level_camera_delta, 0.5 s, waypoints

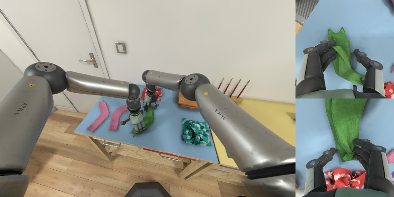R 23 604 525, 0 100 0, -100 0 3, 46, tips 0 -33 145, 23 31 146, 0 31 147, -23 31 147. L -75 603 360, 0 100 -1, -55 1 84, 46, tips 0 33 145, 23 -31 146, 0 -31 147, -23 -31 147. Base. Camera 1410, 0 69 72, 100 0 0

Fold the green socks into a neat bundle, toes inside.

R508499500500500500522t500488500i500512500m500512500r500512500 L497499505500501500522t500512500i500488500m500488500r500488500 B500500500
